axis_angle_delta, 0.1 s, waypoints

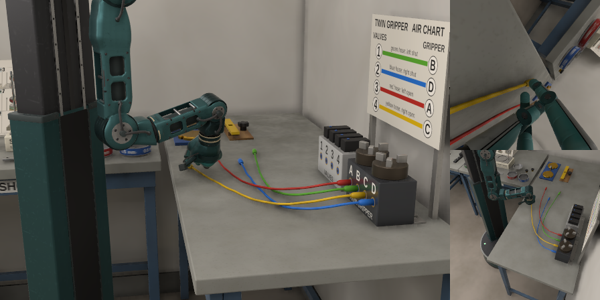R 121 295 24, -60 54 -60, -44 40 80, 31, tips 0 35 135, 15 9 161, -16 9 161. Base. Camera 909 -1158 526, -41 87 -27, 90 43 -1

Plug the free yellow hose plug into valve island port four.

position: 0.0 0.0 -1.0; rotation: -0.02 -0.32 -0.95 0.3; gripper: 3.1; thumb: 0.0 0.0 0.0; index: 0.0 0.0 0.0; middle: 0.0 0.0 0.0
base: 0.0 0.0 0.0
